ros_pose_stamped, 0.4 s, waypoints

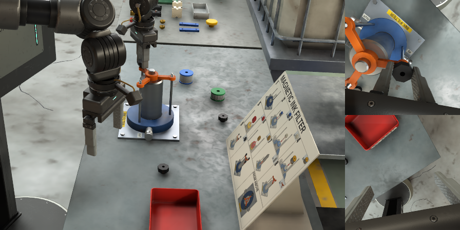R 563 -266 283, 0 0 -100, 0 -100 0, 110. L 399 275 198, 0 0 -100, -75 66 0, 32. Base. Camera 1044 -1108 947, -30 79 -53, 92 39 5
right_pose: {position: {x: 0.5628, y: -0.2664, z: 0.2833}, orientation: {x: -1.000, y: 0.000, z: 0.000, w: 0.000}}
right_gripper: {position: 0.1100}
left_pose: {position: {x: 0.3992, y: 0.2751, z: 0.1983}, orientation: {x: 0.410, y: -0.912, z: -0.001, w: 0.000}}
left_gripper: {position: 0.0323}
base: {forward: 0.0000, left: 0.0000, turn_left: 0.000}

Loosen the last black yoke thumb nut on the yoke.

right_pose: {position: {x: 0.5634, y: -0.2665, z: 0.2830}, orientation: {x: -1.000, y: 0.000, z: 0.000, w: 0.000}}
left_pose: {position: {x: 0.4003, y: 0.2746, z: 0.1979}, orientation: {x: 0.809, y: -0.587, z: 0.000, w: 0.000}}
left_gripper: {position: 0.0003}
